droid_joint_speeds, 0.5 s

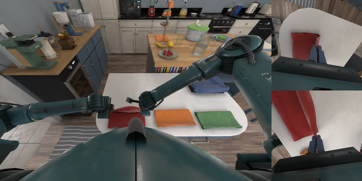R joints 96 14 -128 114 -125 61 24, 399 -47 899, 36 1 -93, 93 1 36, 4. L joints 53 49 -83 126 37 -82 -11, 386 162 898, 36 0 -93, 93 0 36, 4. Torso joints 476. Base. Head 0 49. Camera 107 0 1401, 66 0 -75, 0 -100 0

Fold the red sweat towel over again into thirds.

[-0.23, -0.15, -0.15, 0.18, -0.57, 0.35, 0.55, 1.00, -0.28, 0.06, -0.21, 0.18, -0.71, 0.03, 0.28, 1.00, 0.001, 0.000, 0.000, 0.000, 0.00, 0.00]
